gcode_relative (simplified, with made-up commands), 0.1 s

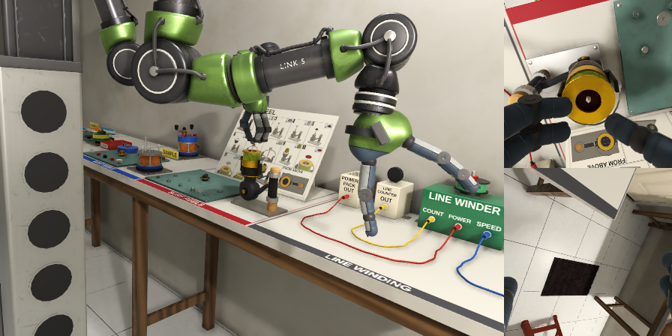R 235 -555 185, 19 -55 -82, 46 -68 56, 126, tips 0 -75 146, 12 74 147, -12 74 147. L 478 6 177, 5 2 -100, 31 95 3, 26, tips 0 22 130, 12 -21 131, -12 -21 130. Base. Camera -327 -747 338, 72 67 -21, 69 -72 7

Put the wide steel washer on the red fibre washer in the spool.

T2 G91 G1 X0.1 Y0.4 Z4.2 A-0.7 B0.3 C0.0 S28.4
T2 M100 (thumb) 0.0 2.5 -0.2
T2 M100 (index) 0.0 -2.4 0.0
T2 M100 (middle) 0.0 -1.8 -0.1
